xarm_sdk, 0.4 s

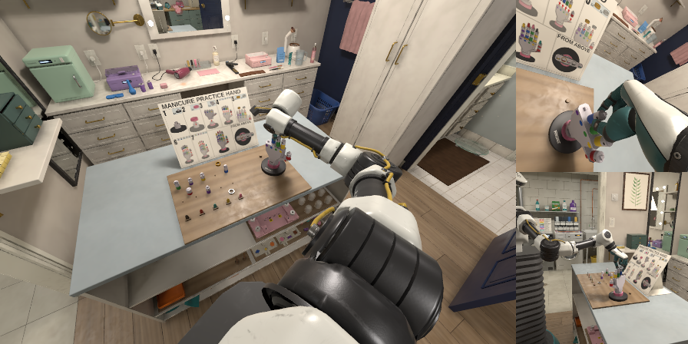R 445 -612 190, -1 -2 -100, 72 -69 0, 4, tips 17 34 123, 16 60 125, 7 45 62, -10 43 56, -22 42 51. Base. Head -48 46. Camera 55 -66 677, 45 -51 -73, -74 -67 1
arm.set_servo_cartesian([444.9, -611.7, 189.8, 179.8, 1.2, 46.0])
arm.set_gripper_position(34)
arm.move_thumb(17.3, 33.9, 123.4)
arm.move_index(15.7, 60.3, 124.9)
arm.move_middle(6.7, 45.1, 62.3)
arm.move_ring(-10.2, 43.2, 56.0)
arm.move_little(-21.9, 41.8, 50.5)
base.move(0.0, 0.0, 0.0)
head.move(-47.9, 45.8)

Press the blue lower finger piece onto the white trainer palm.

arm.set_servo_cartesian([443.9, -611.3, 197.1, 179.9, 1.2, 46.0])
arm.set_gripper_position(0)
arm.move_thumb(17.3, 59.0, 112.5)
arm.move_index(20.8, 33.5, 112.1)
arm.move_ring(-10.6, 42.7, 55.8)
arm.move_little(-21.3, 41.3, 50.8)
base.move(0.1, 0.1, 0.0)
head.move(-47.7, 45.8)
